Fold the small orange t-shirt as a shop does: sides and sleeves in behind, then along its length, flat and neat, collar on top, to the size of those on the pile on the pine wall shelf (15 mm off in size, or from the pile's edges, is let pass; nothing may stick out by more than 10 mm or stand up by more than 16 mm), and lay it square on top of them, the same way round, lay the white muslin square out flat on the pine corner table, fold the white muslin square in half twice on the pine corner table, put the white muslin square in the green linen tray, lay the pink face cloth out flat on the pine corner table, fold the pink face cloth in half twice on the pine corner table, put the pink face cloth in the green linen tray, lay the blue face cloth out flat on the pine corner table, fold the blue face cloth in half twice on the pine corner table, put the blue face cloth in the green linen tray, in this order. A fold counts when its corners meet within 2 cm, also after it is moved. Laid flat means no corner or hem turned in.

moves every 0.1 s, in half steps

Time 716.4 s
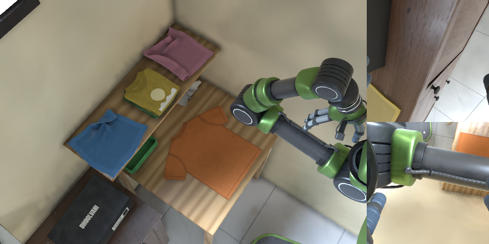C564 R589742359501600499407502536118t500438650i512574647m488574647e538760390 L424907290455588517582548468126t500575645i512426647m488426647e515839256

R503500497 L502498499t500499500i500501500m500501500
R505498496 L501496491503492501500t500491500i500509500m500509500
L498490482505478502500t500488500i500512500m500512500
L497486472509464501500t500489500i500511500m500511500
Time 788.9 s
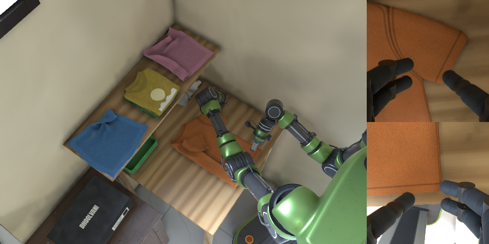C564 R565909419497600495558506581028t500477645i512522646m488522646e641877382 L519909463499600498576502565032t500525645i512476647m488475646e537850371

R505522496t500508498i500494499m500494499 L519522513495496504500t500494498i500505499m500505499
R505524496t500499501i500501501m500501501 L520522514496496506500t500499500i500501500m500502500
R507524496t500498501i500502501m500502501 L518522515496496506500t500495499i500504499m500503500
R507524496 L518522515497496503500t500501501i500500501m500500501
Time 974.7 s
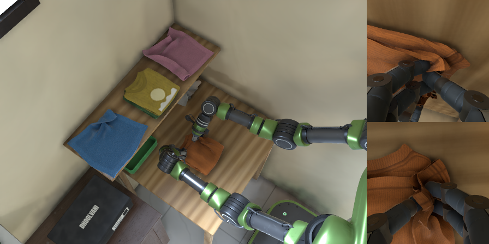C564 R497919436493600505558500582000t500492646i512505647m488507648e589859409 L478920416548579538420521557000t500502645i512494647m488502644e532858331

R508472497 L507472496504500505500
R508468497500500506500 L507468496504500505500
R508466497500500506500 L507468496504500505500
R508466497500500506500 L507468496504500505500
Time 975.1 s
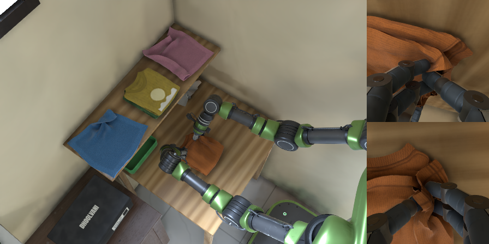C564 R498915435490599505557501582000t500492646i512505647m488507648e591861408 L478916416546580539420518557000t500502645i512494647m488503644e535862330

R508466499 L507466496504500505500
R506468500499500504500 L507468496504500505500
R506476498
R504486499 L504486499
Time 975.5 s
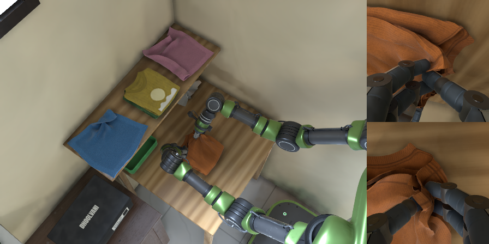C564 R498910435487599505557503582000t500492646i512505647m488507648e593862408 L479911415543580541419514557000t500502644i512494647m488503644e537864328

hold
hold
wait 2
Lm500519488
R503496497501500502500 L503494497
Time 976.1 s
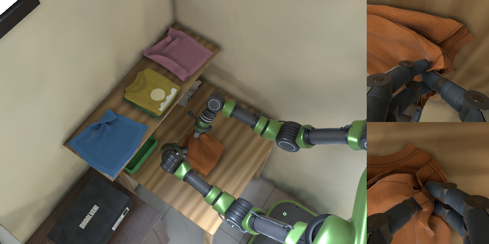C564 R499910435487599505557503582000t500492646i512505647m488507648e593862408 L479911415543580541419514557000t500502644i512494647m488503644e537864328

R510480492502500506500 L510474492506500506500
R516464486503500509500 L516452486510500511500
R525448481505502513500 L525436481513500514500
R531442479505502513500 L532430476514500516500
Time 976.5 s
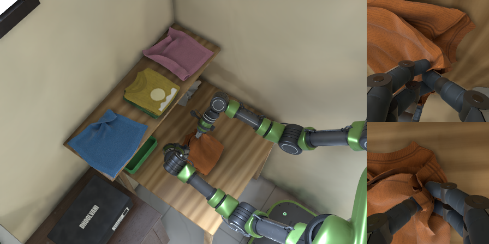C564 R501904433482598507558505582000t500492646i512505647m488507648e596865406 L481904414539580545419507558000t500502644i512494647m488503644e541868325

R536442475506502513500 L539432472513500514500
R540444474506500511500 L544436468513500514500
R543446471506500511500 L547440465513500514500
R547450469506500511500 L550444462511500513500
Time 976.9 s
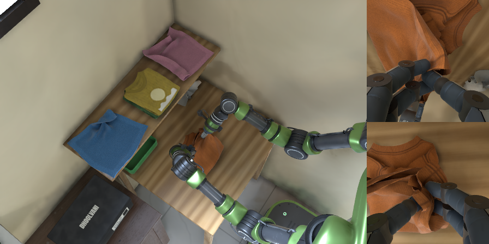C564 R506896430476597510557506582000t500492646i512505647m488507648e603871402 L488894409532580551418496558000t500502644i512494647m488503644e548874319

R550454466506500511500 L556448460511502513500
R553458463506500511500 L560452459511502513500
R557464462504502511500 L563460455513502514500
R558468459504502511500 L564464453513500514500
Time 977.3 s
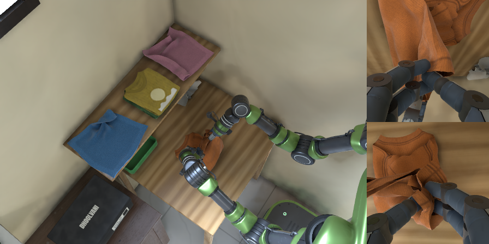C564 R514889424470594513558507581000t500492646i512505647m488507648e610876398 L496887402526579556419486557000t500501644i512494647m488503644e557879312

R560474459504502511500 L566470452513500514500
R561480456506500511500 L568476452511500513500
R563486455506500511500 L569482449511502513500
R565490455506500511500 L569488449511502513500
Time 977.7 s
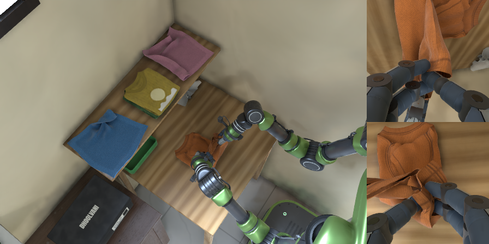C564 R524886417464592516557508582000t500492646i512505647m488507648e620881393 L507884395520577561421476556000t500501644i512494647m488503644e568884304

R566496457506502511500 L571496448513502514500
R562500458506502511500 L568500452513500513500
R547502469 L551502464510500509500
L528500478
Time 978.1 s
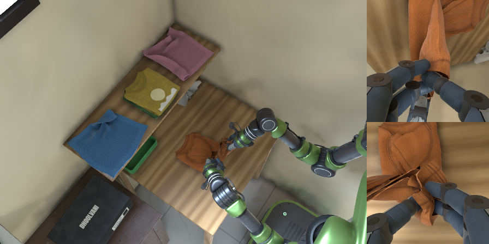C564 R532886412460590519558509581000t500492646i512505647m488507648e631884387 L516883388515574565423467555000t500501644i512494647m488503644e580886294

hold
hold
Lt500472480
hold
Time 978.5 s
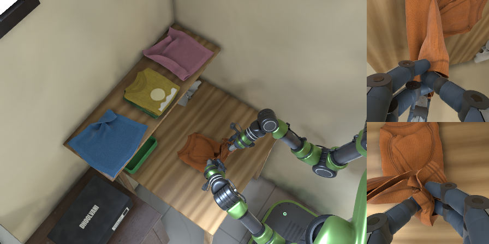C564 R533887411460590519558509581000t500492646i512505647m488507648e632885386 L516884388514574566423467555000t500501644i512494648m488503644e582886292

hold
L504498499
hold
hold
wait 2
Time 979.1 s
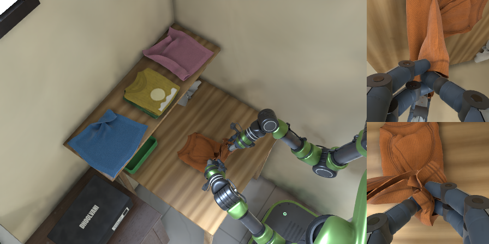C564 R533887411460590519558509581000t500492646i512505647m488507648e632885386 L517884388515574566423467555000t500501644i512494648m488503644e582886292

R503498497 L505498496501500502500
R515498489501500502500 L517502488501500504500
R529500480 L530506477504500507500
R539504472499500504500 L542510469507500508500
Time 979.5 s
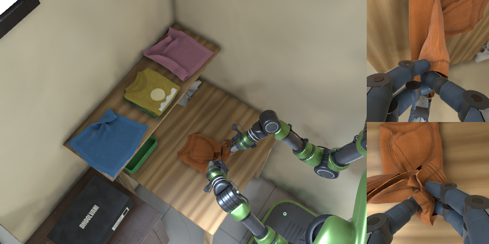C564 R534887410459589519558509581000t500492646i512505647m488507648e634885386 L518884386513574566424465554000t500501644i512494648m488503644e584887290

R545508470 L549514464510500509500
R545514470501500504500 L549516464510500511500
R543520471501500504500 L547522465508500512500
R541522471501500504500 L546526467508502510500
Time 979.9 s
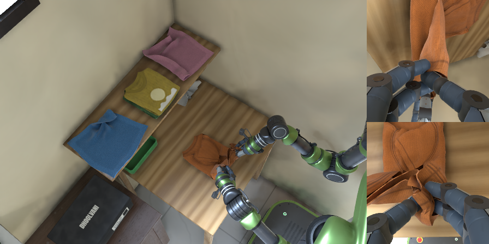C564 R542889405457588519557510581000t500492646i512505647m488507648e643886382 L526887380509571570426457552000t500500644i512494648m488503644e595886281

R541524471 L544528468508502510500
R540526474501500504500 L544530468510500509500
R538530474 L542534469510500509500
R536532475499500504500 L540536469510500509500
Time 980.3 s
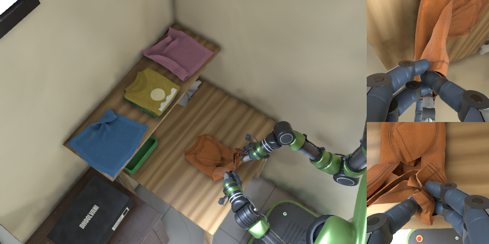C564 R547893401456587520557511581000t500492646i512505647m488507648e653886378 L533892376505568573429451551000t500500644i512494648m488503644e605883272

R534534476 L539540472508502512500
R533536478499500504500 L536542475508502512500
R531538479501500504500 L534544476508500512500
R530540481 L530546477510500509500
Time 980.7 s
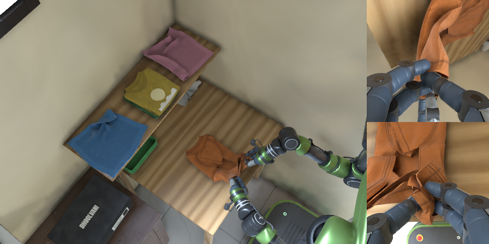C564 R552899398454586520557512581000t500492646i512505647m488507648e662886375 L538898372502565576433444549000t500500644i512494648m488503644e613879265

R528542482501502504500 L528548478510500509500
R524544483 L525548479510500509500
R523546486501500504500 L523550482508500510500
R519546487501500504500 L520552483508500512500
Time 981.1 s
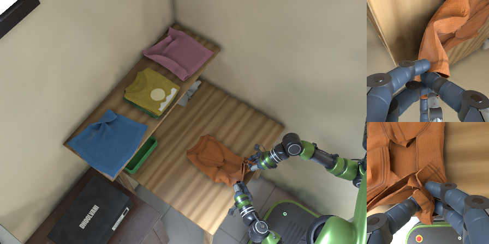C564 R556906395453586521557512581000t500492646i512505647m488507648e670884372 L542906369499561579436439546000t500500644i512494648m488503644e618875260

R517548488501500504500 L518554485508500512500
R514548491499500504500 L514556487508500512500
R512548492499500504500 L511556490508500510500
R509550495 L508556491508500510500
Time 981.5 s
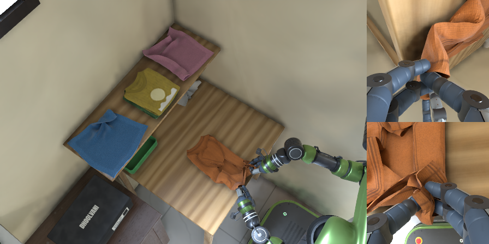C564 R558914394451585521557513581000t500492646i512505647m488507648e676882371 L544915367496557582440433544000t500500644i512494648m488503644e620874258

R507548496501500504500 L504554494508500510500
R505536496 L501538496507500508500
L499522498
hold
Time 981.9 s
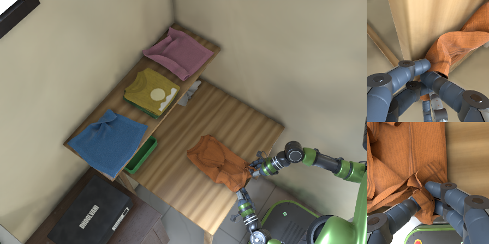C564 R558919393450584521557514581000t500492646i512505647m488507648e678881370 L545921367494554584442430541000t500500644i512494648m488503644e620874259

hold
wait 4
R498500501
L498500501
hold
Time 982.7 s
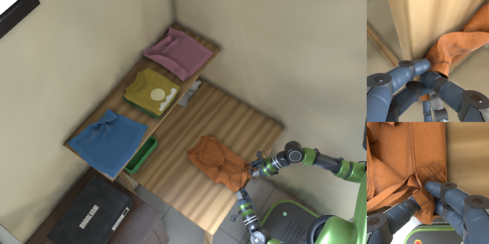C564 R558919393450584521557514581000t500492646i512505647m488507648e678881370 L544921367493554584442429541000t500500644i512494648m488503644e620874259

hold
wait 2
L506500494501500502500
L512502485503500501500
L516502480503502503500
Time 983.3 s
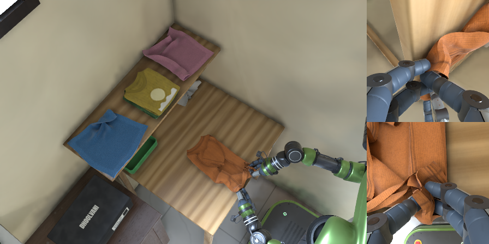C564 R558919393450584521557514581000t500492646i512505647m488507648e678881370 L545921366493554584443429541000t500500644i512494648m488503644e620874259

L519504476505502502500
L519504476505502502500
L519504476505502502500
L519504476505502502500
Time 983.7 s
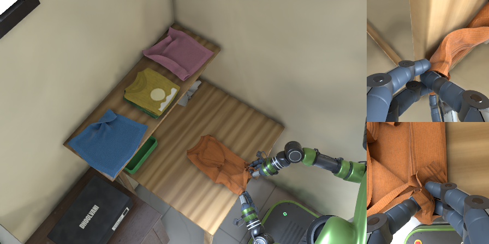C564 R558919393450584521557514581000t500492646i512505647m488507648e678881370 L548921363493552585444427540000t500500644i512494648m488503644e624872259

L519504476505502502500
hold
L508500491
hold
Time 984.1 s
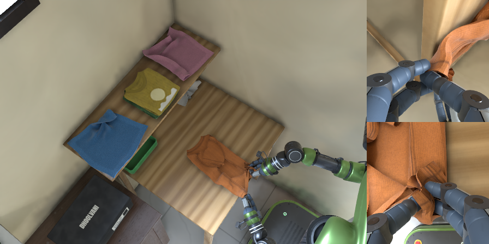C564 R558919393450584521557514581000t500492646i512505647m488507648e678881370 L550922360493550587445426539000t500500644i512494648m488503644e627871260

hold
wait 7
Rt500530481i500478488m500475486 L501502497t500476483i500526485m500516490
R502500499t500514491i500492494m500490493 Lt500492493i500511493m500501497
R504500499t500493498i500510499m500508498 L502502495t500515500i500491498m500483501
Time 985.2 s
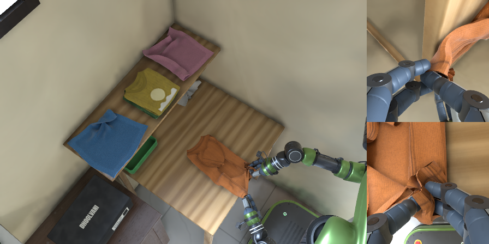C564 R558919393450584521557514581000t500492645i512505646m488507647e678881370 L550922359494550587445426539000t500500643i512494647m488502644e628871260

Rt500484500i500518500m500516499 L502502495t500521502i500483499m500481502
R504498499t500481501i500520501m500518500 Lt500526503i500480500m500480503
R505498496i500515501 L503502497t500521503m500482503
Rt500495500i500506500m500505500 L503502497t500508501i500494500
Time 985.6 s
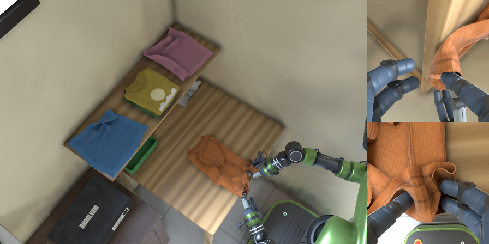C564 R559919393450584521557514581030t500476645i512523646m488523646e679881370 L551922359494550587445426539026t500524645i512477646m488483646e628871260

R505498496i500501500 L503502497t500501500i500499500
L501502497t500498500i500502500
R503498497t500506498i500496499m500496499 L501502497t500498500
Rt500510497i500492498m500492498 L501502497
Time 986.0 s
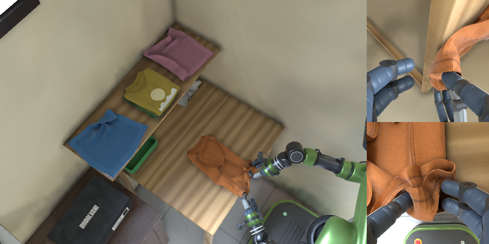C564 R560919393450584521557514581031t500476645i512524646m488523646e680881370 L551923358493550587445426539031t500525646i512477646m488477647e629870260

Rt500511497i500491498m500491498
Rt500507498m500494499
Rt500502500i500497500m500498500
Rt500499502i500500501m500500501
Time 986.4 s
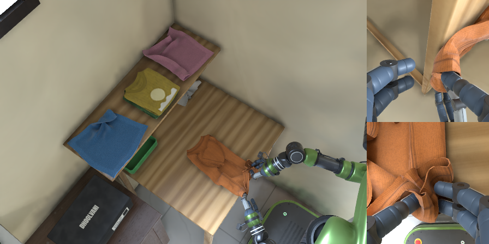C564 R560919392450584521557514581014t500485643i512516645m488516645e680881370 L551923358493550587445426539030t500524646i512477646m488477647e629870260

Rt500498502m500501501
Rt500498502i500502501m500501501
Ri500501501
hold
Rt500499500
hold
R501500502
R497500503 B498500500
R494500506 B496500500
R490500508t500499501 B494500500
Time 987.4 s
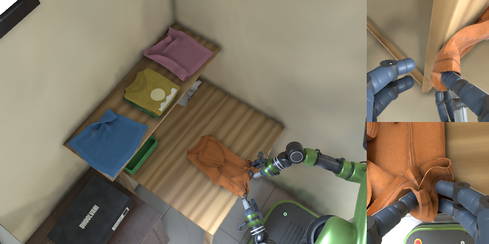C564 R560919393450584521557514581018t500482645i512517646m488517646e680881369 L551923358494550587445426539030t500524646i512477646m488477647e629870260

R488498508 B492500500
R483500512 B491500500
R479498513m500501501 B490500500
R474500517 B488500500
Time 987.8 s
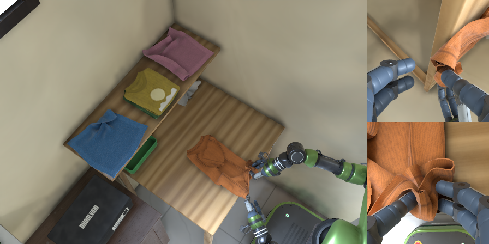C564 R560919392450584521557514581019t500481646i512517646m488517646e680882368 L554923356494550587445426539030t500524646i512477646m488477647e632870258

R473500520 B486500500
R471498520t500501500m500499500 B486500500
R470498523 B485500500
R466498524 B484500500
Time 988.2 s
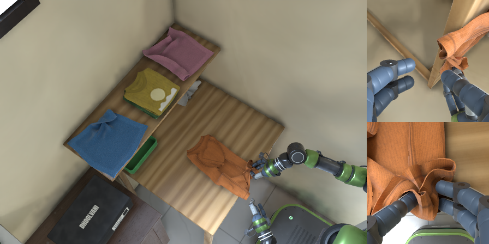C564 R561919392450584521557514581019t500482646i512517646m488517647e679884365 L560923352493550587445426539030t500524646i512477646m488477647e637870254

R464500525 B484500500
R464500525 B484500500
R465500527i500499500 B484500500
R465500527 B484500500
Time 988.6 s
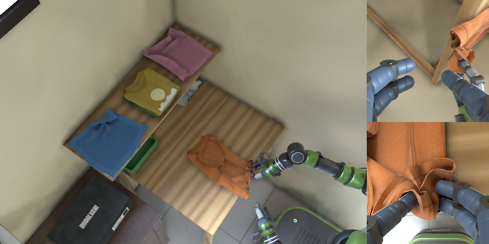C564 R561919392450584521557514581018t500482646i512517646m488517647e678885363 L565923348493550587445426539030t500524646i512477646m488477647e643870250

R464498525 B484500500
R466498524 B485500500
R468498524 B486500500
R470500523 B486500500
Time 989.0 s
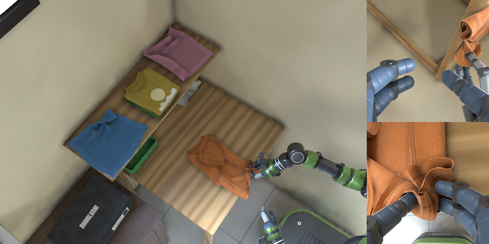C564 R561919392450584521557514581018t500482646i512517646m488517647e678886362 L571923344493550587445426539030t500524646i512477646m488477647e648870246

R471500520 B487500500
R474500517 B489499500
R478498516 B491499500
R482500515 B492500500
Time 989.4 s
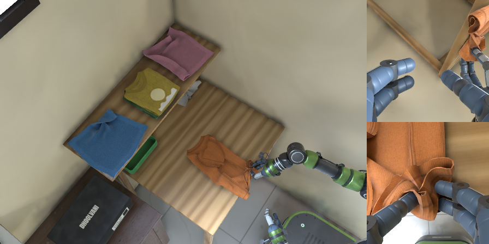C564 R561919392450584521557514581018t500482646i512517646m488517647e677886361 L575923341493550587445426539030t500524646i512477646m488477647e653870244

R485500511 B494501500
R487500506 B496500500
R491498505 B497500500
hold
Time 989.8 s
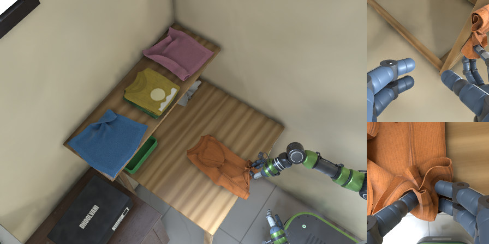C564 R560919392450584521557514581018t500482646i512517646m488517647e676886360 L576923340494550587445426539030t500524646i512477646m488477647e654870242

hold
R500500500
hold
hold
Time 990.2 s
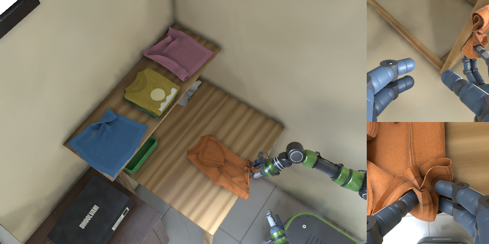C564 R560919392450584521557514581018t500482646i512517646m488517647e676886360 L577923340494550587445426539030t500524646i512477646m488477647e654870242

hold
R507492496499500498500
R512484492497500497500t500497500i500504500m500503500
R515476489496500495500t500492500i500509500m500508500
R516472490496500493500t500489500i500511500m500511500
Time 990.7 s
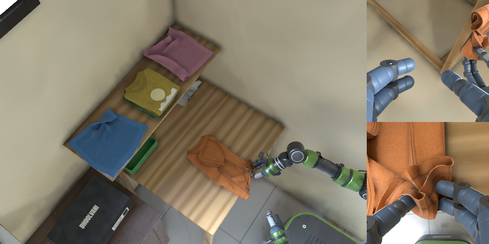C564 R561917392451585520557514581023t500480646i512519646m488519647e676886360 L577923340494550587445426539030t500524646i512477646m488477647e654870242

R513468494493500492500
R510464499492498488500
R506460504491498486500
R501460508491498486500
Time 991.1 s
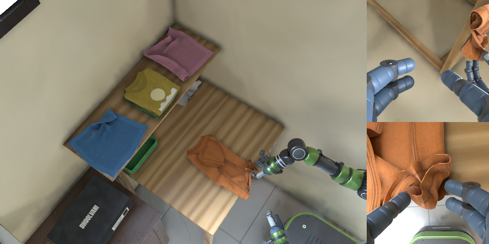C564 R563912391455588516557514581040t500471646i512528646m488528647e674887361 L577923340494550587445426539030t500524646i512477646m488477647e654870242

R494462515493498485500
R489464518493498485500
R485468524495498487500
R481470525495498487500
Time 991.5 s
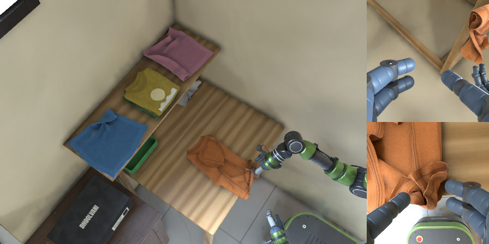C564 R561907393462592512557513581040t500471646i512528646m488528647e666886365 L577923340494550587445426539030t500524646i512477646m488477647e654870242

R478470529495498487500
R480472528495498487500
R486480520
hold
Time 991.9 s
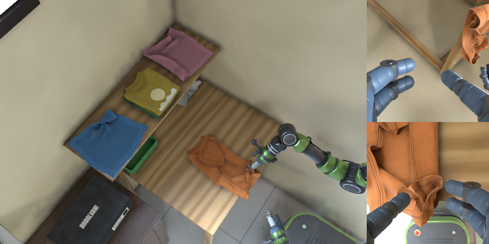C564 R558903398468594510557511581040t500471646i512528646m488528647e657884370 L576923340494550587445426539030t500524646i512477646m488477647e654870242

R497494503
hold
hold
hold
hold
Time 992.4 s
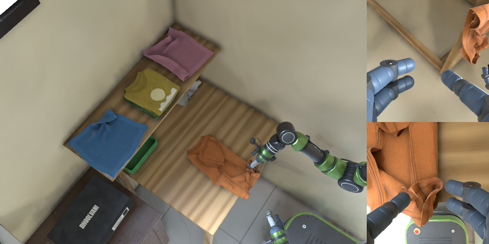C564 R558902398469595510557510581040t500471646i512528646m488528647e656884371 L576923340494550587445426539030t500524646i512477646m488477647e654870242

R483504506501500497500
R461508511500500494500
R444512517501500491500
R438514517501500489500
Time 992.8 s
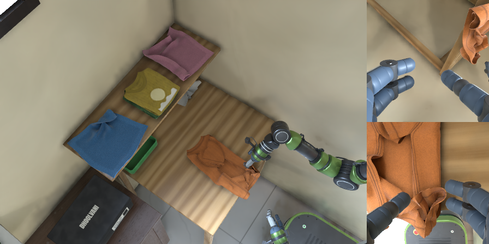C564 R552903400472596510558508581040t500471646i512528646m488528647e651883373 L577923340493550587445426539030t500524646i512477646m488477647e654870242

R440516516501500491500
R446520516499500492500
R458528512500500494500
R469538508
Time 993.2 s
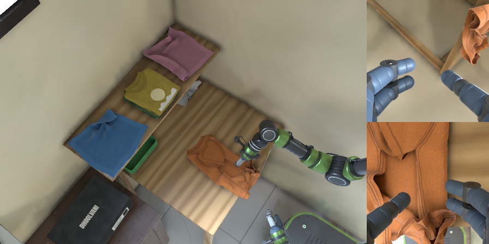C564 R544907402476597510558506581040t500471646i512528646m488528647e642879376 L576923340494550587445426539030t500524646i512477646m488477647e654870242

R480546505
R486550503
R493550498
R499548496
